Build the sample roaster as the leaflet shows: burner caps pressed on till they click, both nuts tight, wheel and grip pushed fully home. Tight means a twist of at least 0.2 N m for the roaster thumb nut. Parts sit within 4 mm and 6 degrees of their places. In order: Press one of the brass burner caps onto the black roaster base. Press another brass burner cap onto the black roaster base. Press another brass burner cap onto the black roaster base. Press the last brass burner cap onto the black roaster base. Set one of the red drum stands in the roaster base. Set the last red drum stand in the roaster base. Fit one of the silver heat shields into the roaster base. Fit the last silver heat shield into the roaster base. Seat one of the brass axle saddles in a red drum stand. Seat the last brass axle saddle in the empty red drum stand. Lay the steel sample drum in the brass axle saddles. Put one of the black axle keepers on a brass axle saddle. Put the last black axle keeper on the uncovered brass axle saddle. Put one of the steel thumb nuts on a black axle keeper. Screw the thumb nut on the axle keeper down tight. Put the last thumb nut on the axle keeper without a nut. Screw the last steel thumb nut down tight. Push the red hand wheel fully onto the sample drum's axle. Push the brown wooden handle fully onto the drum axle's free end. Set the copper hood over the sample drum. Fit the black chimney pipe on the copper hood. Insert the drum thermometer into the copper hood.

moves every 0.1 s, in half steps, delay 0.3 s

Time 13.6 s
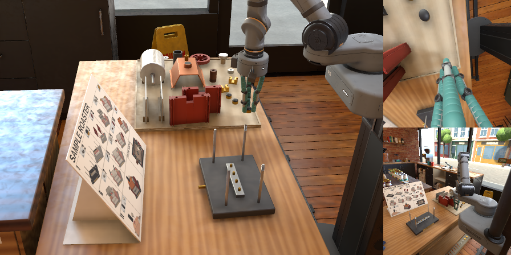C533 R554698595500600500582500558021e562566590

R485450401e553480391
R483454402e548484405
R483456402e540486420
R482458400499498498500e537488428
R481460398
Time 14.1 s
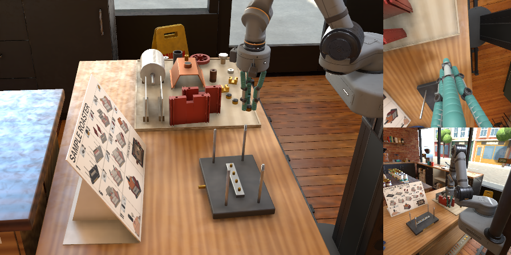C533 R550683569500600500581500558021e577558559

R481460398498498501500
R483460398
R483462398
R482470396497498499500
R481478394
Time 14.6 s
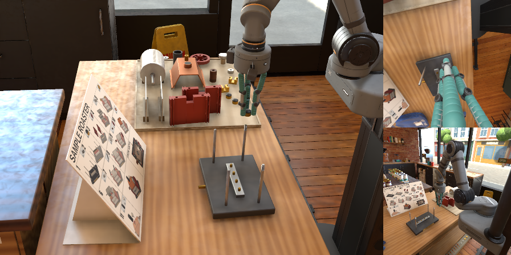C533 R545671541500600501580500559021e586555541

R479490393498498501500
R480506397
R483532402
R483558413498498501500
R486582433
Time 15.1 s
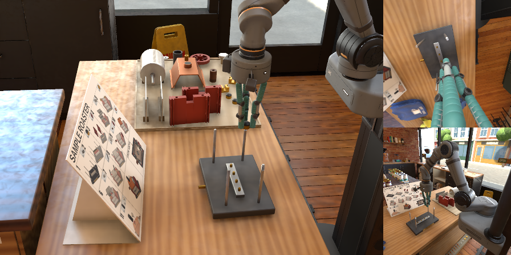C533 R540667512501600501580499560021e585559527

R490594456
R494590478
R497578493
R497558499
R499540503
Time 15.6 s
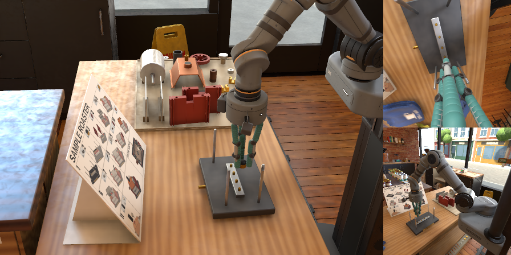C533 R538688495501600501579499561021e574572514

R499524503
R501512502
R501506502
hold
hold
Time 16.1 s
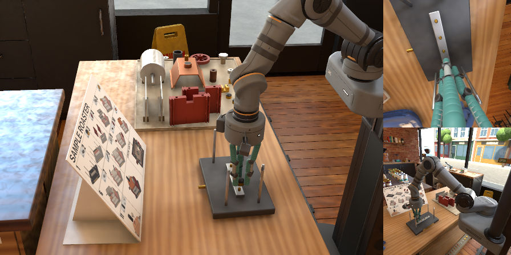C533 R537698495500600500579500561021e570578512

hold
R497506499
R496510497
R498512496
R500512500
R500510500
